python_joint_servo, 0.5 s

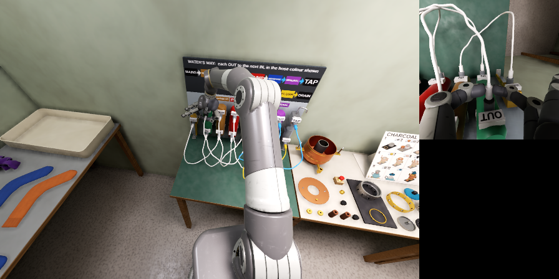R joints 8 50 18 67 -25 69 -82, 776 65 1044, 10 15 -98, 35 92 17, 10, tips 0 -18 157, 30 126 156, 0 15 160, -30 125 156. Torso joints 844. Base. Head -8 48. Camera 19 145 1712, 66 -9 -74, -14 -99 0
arm.servo_j([0.136, 0.877, 0.310, 1.167, -0.437, 1.196, -1.427])
arm.gripper.move(0.010)
arm.move_thumb(0.000, -0.018, 0.157)
arm.move_index(0.030, 0.126, 0.156)
arm.move_middle(0.000, 0.015, 0.160)
arm.move_ring(-0.030, 0.125, 0.156)
torso.move(0.844)
base.move(0.000, 0.000, 0.000)
head.move(-0.141, 0.838)

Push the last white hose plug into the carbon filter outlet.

arm.servo_j([0.100, 0.711, 0.265, 1.510, -0.415, 0.699, -1.172])
arm.gripper.move(0.018)
arm.move_thumb(0.000, -0.023, 0.156)
arm.move_middle(0.000, 0.019, 0.159)
arm.move_ring(-0.030, 0.126, 0.157)
